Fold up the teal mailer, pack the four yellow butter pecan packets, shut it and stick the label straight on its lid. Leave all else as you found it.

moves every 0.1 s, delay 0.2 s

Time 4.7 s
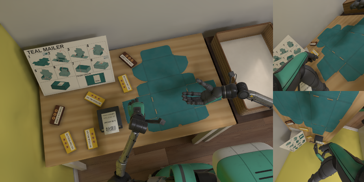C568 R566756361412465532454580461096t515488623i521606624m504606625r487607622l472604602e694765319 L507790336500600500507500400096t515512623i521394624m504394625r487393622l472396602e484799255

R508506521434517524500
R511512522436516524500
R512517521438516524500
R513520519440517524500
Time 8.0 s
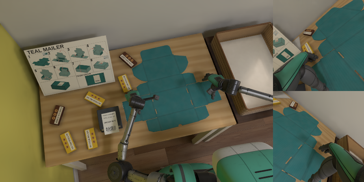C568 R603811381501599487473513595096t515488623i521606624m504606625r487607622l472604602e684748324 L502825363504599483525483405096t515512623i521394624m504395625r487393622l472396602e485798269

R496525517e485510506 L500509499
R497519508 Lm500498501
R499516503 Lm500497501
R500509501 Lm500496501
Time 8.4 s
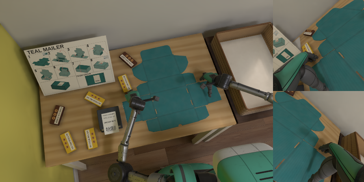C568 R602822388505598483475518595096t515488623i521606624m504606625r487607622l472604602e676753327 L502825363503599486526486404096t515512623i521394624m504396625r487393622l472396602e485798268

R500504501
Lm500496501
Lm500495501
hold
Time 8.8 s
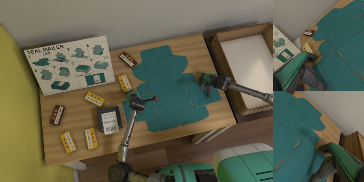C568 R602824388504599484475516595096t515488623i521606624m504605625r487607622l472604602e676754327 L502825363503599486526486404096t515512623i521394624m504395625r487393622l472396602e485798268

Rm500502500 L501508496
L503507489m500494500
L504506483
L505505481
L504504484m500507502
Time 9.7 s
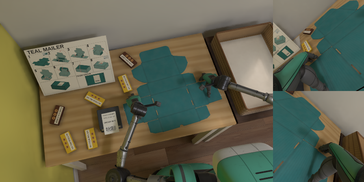C568 R602824388504599485475516595096t515488623i521606624m504605626r487607622l472604602e676754327 L504825356503599486525486404096t515512623i521394624m504384624r487393622l472396602e483797262

Lm500514503 B499500500
Rm500506499 Lm500513503 B492497500
Lm500513502 B480493499
B464488499
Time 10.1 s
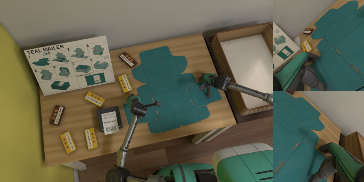C568 R602824388504599485475516595096t515488623i521606624m504605626r487607622l472604602e677753326 L504825356504599486525486404096t515512623i521394624m504391625r487393622l472396602e483797261

Lm501513502 B452484498
Rm499493502 Lm501512503 B443480498
Rm499491502 B440479498
Rm500491502 B442480498
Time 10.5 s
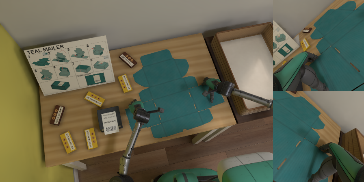C568 R608824374504599485475516596096t515488623i521607624m504615623r487607622l472604602e684754309 L510825342503599486525486404096t515512623i521394624m504395625r487393622l472396602e490797245

Rm500491502 B448483498
Rm500492502 Lm501505501 B459486498
Lm501503501 B472491499
Rm500495501
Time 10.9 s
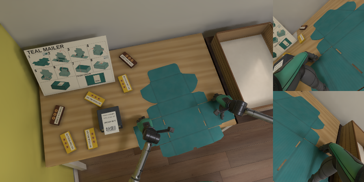C568 R618824351504599485475516596096t515488623i521606624m504608625r487607622l472604602e693754288 L520825320503599486525485404096t515512623i521394624m504399626r487393622l472396602e499797224

Lm500501500
Lm500501500
Lm500498500
Rm501505500 Lm499493500
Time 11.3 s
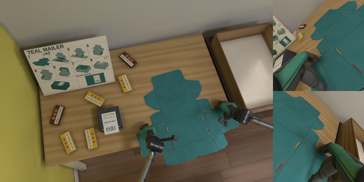C568 R620824347504599484476516596096t515488623i521606624m503599626r487607622l472604602e694754285 L522825316504599485524485404096t515512623i521394624m505403626r487393622l472396602e500797222

Rm501506500 Lm499491500
Rm501506500 Lm499491499
Rm501507500 Lm499490499
Lm499489499
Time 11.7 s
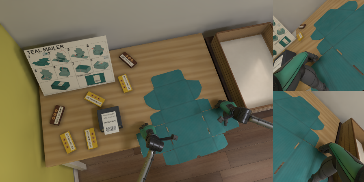C568 R620824347504599485476516596096t515488623i521606624m504602626r487607622l472604602e694754285 L522825315504599485524485404096t515512623i521394624m504399625r487393622l472396602e500797222

Rm501508499 Lm499488499
Rm501508499 Lm499488499
R499497501500500500500m500508499e502508499 L499498502500500500500m499489499
R498489501m500507499e504520496 L499490501m499490499e502492499
R499478501m500502500e503525492 L500479501500500500500m500496499e505485500
R500473500500500500500m500497500e498523489 L500473499m501504501e506481500
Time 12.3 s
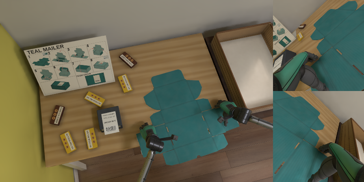C568 R620823347504599485476516596096t515488623i521606624m504610625r487607622l472604602e695757285 L522825316503599486524485404096t515512623i521394624m503388625r487393622l472396602e500796221

R501474499m500496500e493519487 L501473499m501507501e506480500
R500482499m500496500e489518487 L501481499e507482499
R499491500e487520487 L500490500e507487498
R499500500e489520490 L500499500499500500500
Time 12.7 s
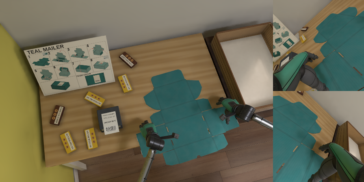C568 R620812347504599485476516596096t515488623i521606624m504608625r487607622l472604602e693765280 L522814315503599486524485404096t515512623i521394624m504392625r487393622l472396602e502788222

R500504500e494514495
R500501501500500500500e498506499
R500498501 L500499501
hold
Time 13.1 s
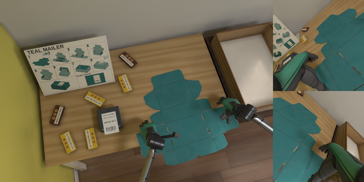C568 R620812347504599484476516596096t515488623i521606624m504606625r487607622l472604602e690770277 L522813315504599485524484404096t515512623i521394624m504393625r487393622l472396602e504787221

R498499497 L500499500500500499500t500498501i500502501m500503500r500502500l500501501
R480502482503499501500 L498496503502497490500t500493501i500508501m500508500r500508500l500505503
R459506464505498502500 L494493507504495479500t500491501i500510501m500506500l500506503
R445508451507496502500 L492492509506493472500t500488503i500505502m500504500r500507500l500505503
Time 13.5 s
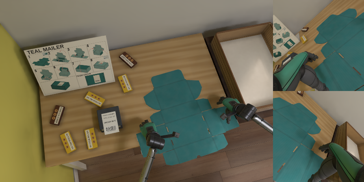C568 R620812347504599485476516596096t515488623i521606624m504606625r487607622l472604602e690771277 L522813316505599485524484404096t515511623i521395625m504395625r487395622l472396603e504787221

R443507450508496502500 L491491509506493471500t500500501i500501500r500501500l500499500
R448509453507497502500e479512499 L492492509506492471500t500500499i500503500m500505500r500504500l500501500
R454511459506498502500e478510499 L493492510506492471500t500503499i500500499m500505500l501503501
R468515471504498502500 L494493510506492471500t500500499i500499498
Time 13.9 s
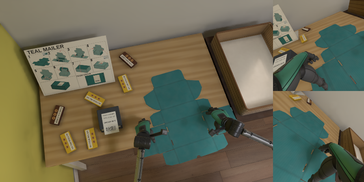C568 R599815329502600495472505596096t515488623i521606624m504606625r487607622l472604602e683777276 L521810320541591494527482405086t515503626i521403627m504400625r488402622l472401605e507791219

R481519483 L493493509506493472500t500498500i500500499m500502500
R494519493503500501500 L494494509505492472500t500489501i500504501m500503500
R499516497506500502500 L494495510504492472500t501471500i500513502m500508500l499497499
R501511497510500503500 L495496512503491473500t500501500i500499500m499500500
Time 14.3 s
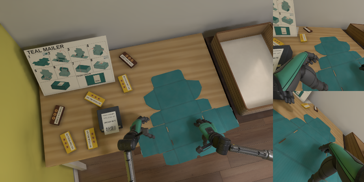C568 R587822318500600500470500595096t515488623i521606624m504606625r487607622l472604602e678781274 L519806324573567507529479407082t515502625i521404626m504405625r488405622l473408608e512797220

R502508497512500504500 L494497513501490474500t500509499i500497499m500497500
R501504496514500505500 L495498514498489475500
R501505496514500505500 L494499515495488475500
R501505496514500504500 L495500517493487476500
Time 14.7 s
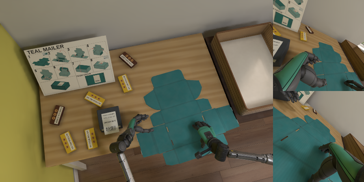C568 R587826318495598517470483594096t515488623i521606624m504606625r487607622l472604602e682785272 L517803330592532522532469411078t515499625i521406626m504406625r488405622l472405607e518801224

R501505497514500504500e509507494 L495501518491486477500
R501505497515500504500e508507494 L495503519488486478500
R501506497514500505500e507508493 L495503520486486478500
R501504497510500503500 L494503521485486478500
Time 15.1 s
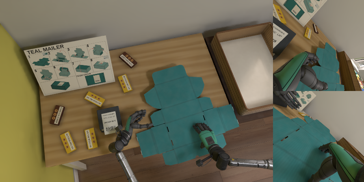C568 R587827317490594533472465589096t515488623i521606624m504606625r487607622l472604602e685788269 L515803336593507535534451420080t515501625i521405626m504405625r488405622l472405607e522802228

L495503521484486479500
R500500500 L495503521484486479500
Rt501500500 L495503521484486479500
L495503521484485478500
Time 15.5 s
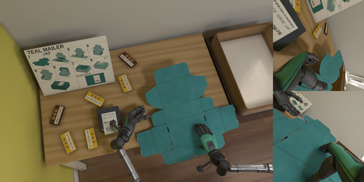C568 R588828317487589543473454585096t515488623i521606624m504606625r487607622l472604602e686790267 L513803345584489553528426439080t515501625i521405626m504405625r488405622l472405607e523801233

L497502521485486479500
Rt501501500 L509501522489491486500
L523501523494496494500
L532500524497499498500
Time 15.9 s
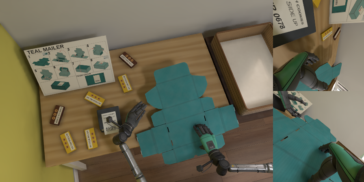C568 R588828317487589543473455585096t515487623i521606624m504606625r487607622l472604602e686790267 L511804355568479570513409460080t515501625i521405626m504405625r488405622l472405607e526800238

L534500524
L534501524498500500500
L532501523498500500500
L522500515
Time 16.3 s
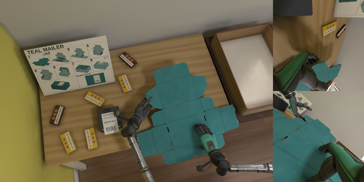C568 R588828317487589543473455585096t515487622i521606624m504606625r487607622l472604602e686790267 L523805365566480572511407464080t515501625i521405626m504405625r488405622l472405607e531799244

Rt500502500
Rt500503501 L501500500
Rt500503501
Rt501504501
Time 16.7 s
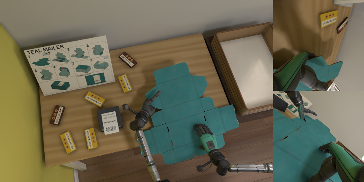C568 R588828317487589543473455585096t515488622i521606624m504606625r487607622l472604602e686790267 L530805370566481573511407466080t515501625i521405626m504405625r488405622l472405607e533798247

Rt501504501
Rt501504501
Rt500502500
hold
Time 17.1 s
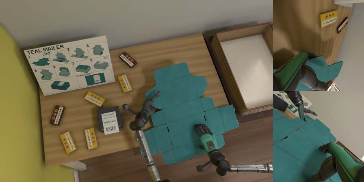C568 R588828317487589543473455585096t516490623i521606624m504606625r487607622l472604602e686790267 L530805370566481573511407466080t515501625i521405626m504405625r488405622l472405607e533798247

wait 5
Rt500502501
hold
hold
Rt500501500
hold
hold
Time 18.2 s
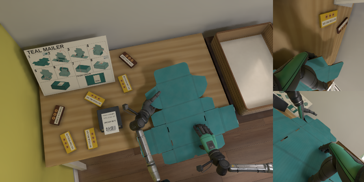C568 R588828317487589543473455585096t516491623i521606624m504606625r487607622l472604602e686790267 L530805370566481573511407466080t515501625i521405626m504405625r488405622l472405607e533798247

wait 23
Rt499501500
hold
hold
hold
hold
Rt500501500
hold
hold
hold
hold
hold
hold
hold
hold
hold
hold
hold
R500499501496500499500 L501498498502500501500
R499497502492500498500 L501497497504500501500
R499496503489500497500 L501497496506500501500
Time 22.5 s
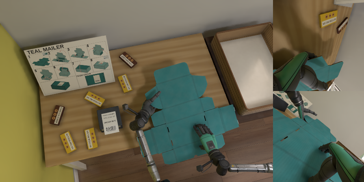C568 R588828317487591540473458587096t515491623i521606624m504606625r487607622l472604602e686790268 L530805369566480572512407464080t515501625i521405626m504405625r488405622l472405607e533799247

R499496502489500497500t500500501 L501496496506499502500
R500496502489500497500t500497500 L502496495506500502500
R500497502489500496500 L502496495506500502500
R499498503489500496500t500497500 L502497495506500501500
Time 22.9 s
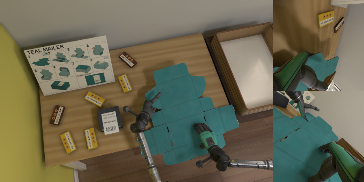C568 R587827317491596528472471591096t515491623i521606624m504606625r487607622l472604602e684787270 L531803368566477571514410458080t515501625i521405626m504405625r488405622l472404607e534801244

R499498503489500496500m499500501 L502497496505500501500
R500499503489500497500e493491507 L502496496505500501500
R500499503489500497500 L502496496505500502500
R500500503488500496500m500501501 L502496496506500502500
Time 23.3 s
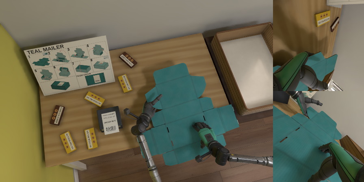C568 R587825318496599514470485594096t515488623i521606624m504606625r487607622l472604602e681784272 L531802366567473569515414451080t515501625i521405626m504405625r488405622l472404607e536803242

R500502503488500496500 L502496496505500502500
R501507502m500502500 L501497496504500501500
R501512501 L502495496504501502500
R502516500497500499500 L504486489508505507500
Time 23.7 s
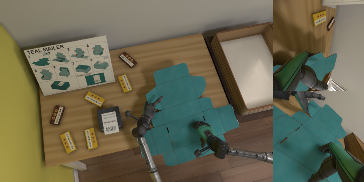C568 R587824318499600502470498595096t515488623i521606624m503605625r487607622l472604602e678782274 L532801364568469566518419444080t515501625i521405626m504405625r488405622l472404607e537805240

R502517500m501503501 L507477480513509513500
R502515500 L508473472518511518500
L510473468519511520500
Rm501502502 L511477465519511521500
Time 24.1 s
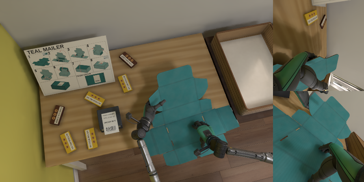C568 R587826318499600503470497595096t515487623i521606624m504606624r487607622l472604602e678783273 L535793356579471554523433430080t515501625i521405626m504405625r488405622l472404607e536807235

L513481463519510522500
L513486462519509524500
Rm501502502 L514490461518507524500
L514494460517506525500
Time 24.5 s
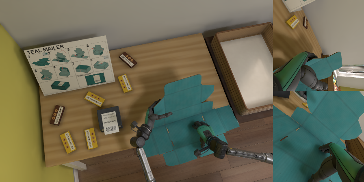C568 R587826318499600503470496595096t515488623i521606624m504606625r487607622l472604602e678783273 L540786340592486536529463412081t515501625i521405626m504405625r488405622l472404607e534810226

L514499459517504525500
L515504459518502525500
L515509459519501524500l500501500
L516513459519499524500e522509455
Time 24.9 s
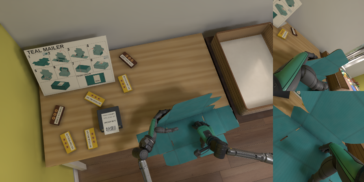C568 R587826318499600504470496595096t515488623i521606624m504606625r487607622l472604602e679783273 L547786321594515531532501405081t515501625i521405626m504405625r488405621l472404607e534813212

L515518461519498524500e526506452
L514521464518497522500m500501500e521500448
L513524467518497519500l500498500e513493446
L511526471517496516500e511489449
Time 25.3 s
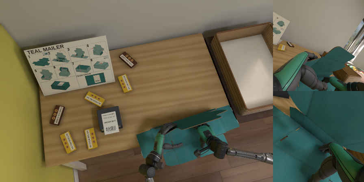C568 R587826318499600504470496595096t515488623i521606624m504606625r487607622l472604602e679783273 L552792307586533539530531410081t515501625i521405626m504405625r488405621l472405607e543815193

Rm501502501 L508523479515496512500e508489460
L500504502502500500500l500502501e484492491
L491485524487504487500l501504502e458495524
L485474539479506480500
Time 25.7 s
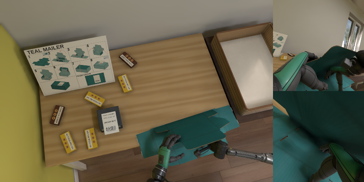C568 R587826318499600504470496595096t515488623i521606624m504607625r487607622l472604602e678783273 L555800299578538549527550418080t515501625i521405626m504405625r488405622l472403606e544811178

L484476542478505478500l501502500
R501512501 L484479544479503477500
L483484544479502476500l500498499
L482490544480500475500l499498499
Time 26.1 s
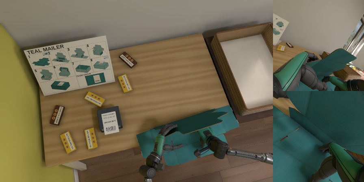C568 R587826318499600504470496595096t515488623i521606624m504607625r487607622l472604602e679783273 L549788316592522533531512406080t515501625i521405626m504406625r488405622l474409609e526809196

L480496544481499475500
L478502541482497475500l499497499
L473506536483496477500l499496498
L465512524485496481500l499495498
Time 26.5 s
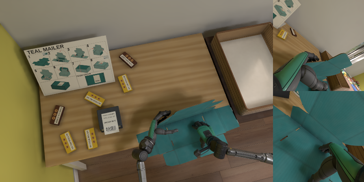C568 R587826318499600504470496595096t515488623i521606624m504606625r487607622l472604602e678783273 L543785330595500531530482406080t515501625i521405626m504406625r488405622l474410609e521806213

L455515511488497485500l499494498
Rt500501500m501502500 L444519496492497490500l499495498
L441520488495498494500l499497499
L459515490497499497500
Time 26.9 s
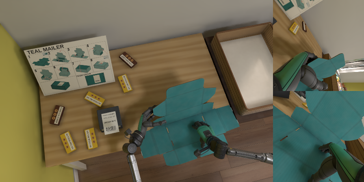C568 R587826318499600504470496595096t515488623i521606624m504606625r487607622l472604602e678783273 L526789335592484536527461412080t515501625i521405626m504406625r488405622l472404607e519803218

Rm502502501
hold
L501501502
hold
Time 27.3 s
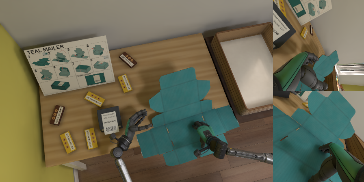C568 R587826318499600503470496595096t515487623i521606624m504607624r487607622l472604602e678783273 L515793332591483537527458413080t515501625i521405626m504406625r488405622l472404607e517802218

Rt500502501m501501502
Rt501503501
L499503503
Rt501503500 L499503504
hold
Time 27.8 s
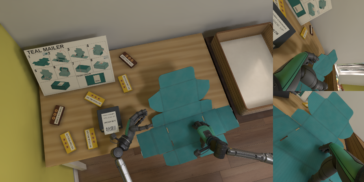C568 R587826318499600503470496595096t515488623i521606624m504607625r487607622l472604602e678783273 L515793332591483537527458413080t515501625i521405626m504406625r488405622l472404607e517802218

Rt500503501
Rt500503501
Rt500503501
Rt500503500
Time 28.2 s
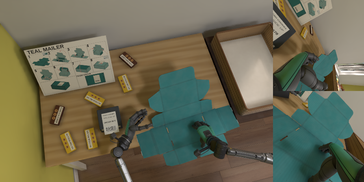C568 R587826318499600504470496595096t516490623i521606624m504607625r487607622l472604602e678783273 L515793332591483537527458413080t515501625i521405626m504406625r488405622l472404607e517802218

Rt500502500
hold
hold
hold
Rm501501502
hold
hold
hold
Rm501501501
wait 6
Rm501501500
hold
hold
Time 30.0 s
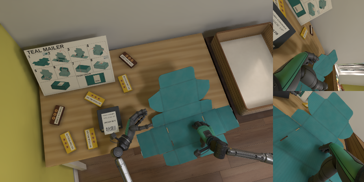C568 R587826318499600504470496595096t515491623i521606624m504606625r487607622l472604602e678783273 L515793332591483537527458413080t515501625i521405626m504406625r488405622l472404607e517802218

hold
hold
hold
Rm502501502
hold
hold
hold
hold
Rm501501502
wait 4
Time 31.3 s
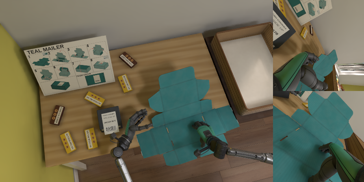C568 R587826318499600504470496595096t515491623i521606624m504606625r487607622l472604602e678783273 L515793332591483537527458413080t515501625i521405626m504406625r488405622l472404607e517802218

hold
hold
hold
hold
Rm501501501
hold
hold
hold
hold
hold
Rm502501500
hold
hold
hold
Rm501501502
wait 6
